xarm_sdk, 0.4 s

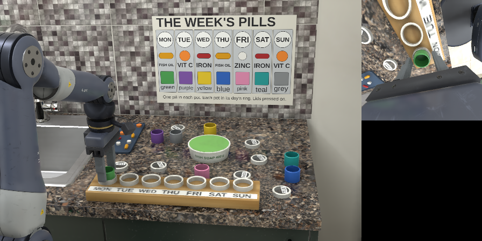R 435 -45 915, 0 0 -100, -100 4 0, 54. Base. Camera -657 -502 1535, 90 21 -39, 21 -98 -4
arm.set_servo_cartesian([434.6, -44.8, 914.6, -179.8, 0.0, -92.3])
arm.set_gripper_position(416)
base.move(0.0, 0.0, 0.0)

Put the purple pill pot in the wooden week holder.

arm.set_servo_cartesian([449.9, -46.6, 964.7, -179.6, -1.5, -89.9])
base.move(0.1, -0.2, 0.0)
